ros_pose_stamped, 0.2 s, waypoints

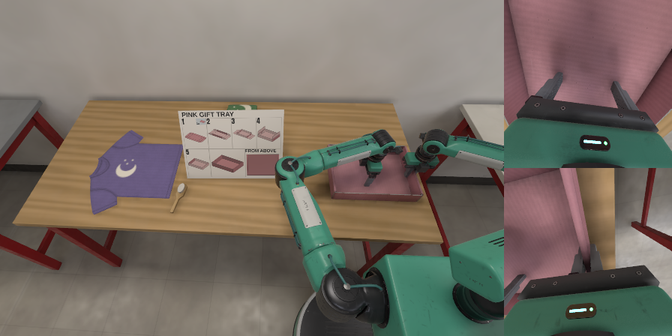R 597 -161 823, 0 1 -100, -1 -100 -1, 9. L 600 20 815, 0 -1 -100, -100 0 0, 96. Base. Camera -63 437 1777, 58 6 -81, 5 -100 -4
right_pose: {position: {x: 0.5972, y: -0.1614, z: 0.8226}, orientation: {x: -1.000, y: 0.005, z: 0.000, w: 0.005}}
right_gripper: {position: 0.0095}
left_pose: {position: {x: 0.6003, y: 0.0197, z: 0.8148}, orientation: {x: 0.707, y: -0.708, z: 0.002, w: 0.002}}
left_gripper: {position: 0.0959}
base: {forward: 0.0000, left: 0.0000, turn_left: 0.000}

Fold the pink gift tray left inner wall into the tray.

right_pose: {position: {x: 0.5981, y: -0.1615, z: 0.8207}, orientation: {x: -1.000, y: 0.005, z: 0.001, w: -0.001}}
right_gripper: {position: 0.0072}
left_pose: {position: {x: 0.5998, y: 0.0199, z: 0.7999}, orientation: {x: 0.707, y: -0.708, z: 0.001, w: 0.003}}
